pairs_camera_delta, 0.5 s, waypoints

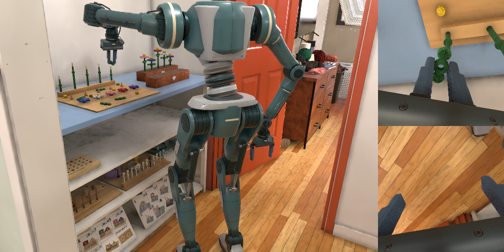R 405 171 1759, -1 93 36, -93 12 -34, 110. L -426 -356 1725, -14 84 52, -84 18 -51, 20. Base. Camera 1283, 1 -93 -36

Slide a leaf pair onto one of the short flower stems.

R: position x=+0 y=+0 z=+0 | L: position x=-5 y=+18 z=-2 rotation rx=+0.0 ry=+0.1 rz=-0.2 grip=-20 | base forward=+0 left=+0 turn_left=+0.0
